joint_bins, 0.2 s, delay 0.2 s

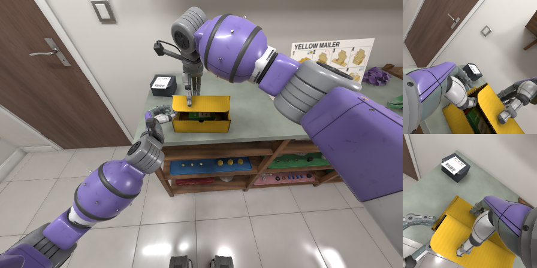R joints 109 7 -73 67 60 -91 57, 594 41 1014, -28 1 -96, 96 -1 -28, 93, tips 15 -7 124, 21 101 126, 3 101 125, -13 102 122. L joints 37 31 -36 125 -26 -62 143, 550 113 988, 80 -57 -21, -56 -82 9, 26, tips 15 -27 124, 21 -67 125, 4 -67 125, -12 -68 122. Torso joints 438. Base. Head 0 50. Camera 160 0 1316, 64 0 -77, 0 -100 0

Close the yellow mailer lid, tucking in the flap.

128 128 128 128 128 128 128 247 128 128 128 128 128 128 128 128 128 128 128 128 128 152 129 129 135 152 119 88 128 129 128 128 127 128 128 127 128 128 127 128 128 128 128 128 128 128
